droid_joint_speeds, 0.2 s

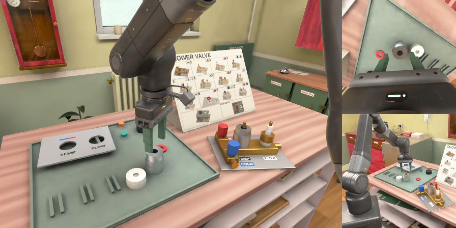R joints -47 37 92 -1 50 161, 427 297 104, 0 -1 -100, -91 40 -1, 59. Torso joints 491. Base. Camera -36 252 418, 89 1 -45, 3 -100 3

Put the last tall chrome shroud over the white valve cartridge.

[-0.02, 0.05, -0.02, 0.04, -0.03, -0.04, 0.46, 0.000, 0.000, 0.000, 0.00]
